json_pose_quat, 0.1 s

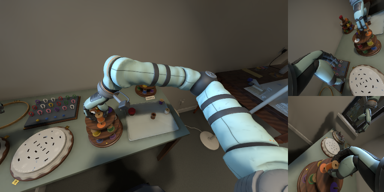R 446 37 198, 0 -1 -100, 13 99 -1, 19, tips 13 22 104, 21 53 105, 5 55 105. L 466 296 271, 0 -1 -100, -82 57 0, 39, tips 12 -13 104, 20 -65 105, 5 -65 105. Base. Head -20 31. Camera 212 -28 519, 64 -29 -71, -33 -94 9
{"right": {"position": [0.446, 0.037, 0.198], "rotation": [0.000, -0.066, -0.998, 0.004], "gripper": 0.019, "thumb": [0.013, 0.022, 0.104], "index": [0.021, 0.053, 0.105], "middle": [0.005, 0.055, 0.105]}, "left": {"position": [0.466, 0.296, 0.271], "rotation": [0.002, 0.464, -0.886, 0.003], "gripper": 0.039, "thumb": [0.012, -0.013, 0.104], "index": [0.020, -0.065, 0.105], "middle": [0.005, -0.065, 0.105]}, "base": [0.000, 0.000, 0.000], "head": [-0.346, 0.546]}

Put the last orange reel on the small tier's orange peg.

{"right": {"position": [0.444, 0.046, 0.198], "rotation": [0.000, -0.066, -0.998, 0.000], "gripper": 0.004, "thumb": [0.014, 0.038, 0.100], "index": [0.019, 0.045, 0.102], "middle": [0.005, 0.047, 0.102]}, "left": {"position": [0.466, 0.295, 0.272], "thumb": [0.013, -0.014, 0.104], "index": [0.020, -0.066, 0.105]}}
